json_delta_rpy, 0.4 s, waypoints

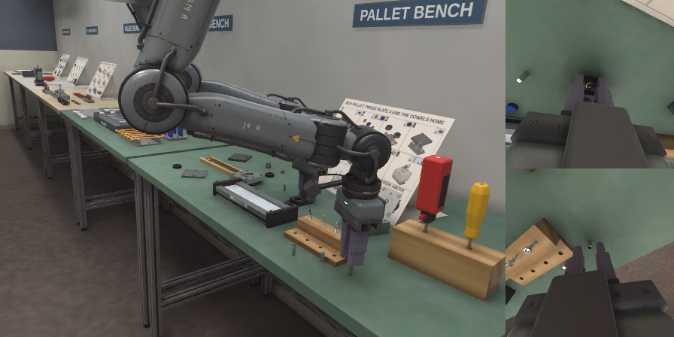R 240 -333 45, 0 0 -100, -40 -92 0, 22. L 438 -1 17, 0 0 -100, 0 -100 0, 21. Base. Camera -308 -756 408, 56 77 -29, 81 -58 4

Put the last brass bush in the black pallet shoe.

{"right": {"position": {"x": 0.0, "y": 0.1, "z": 0.0}}, "left": {"position": {"x": 17.0, "y": 36.2, "z": 36.6}, "rotation": {"roll": 0.0, "pitch": -0.1, "yaw": 0.0}, "grip": 0.28}, "base": {"forward": -0.1, "left": 0.0, "turn_left": 0.0}}
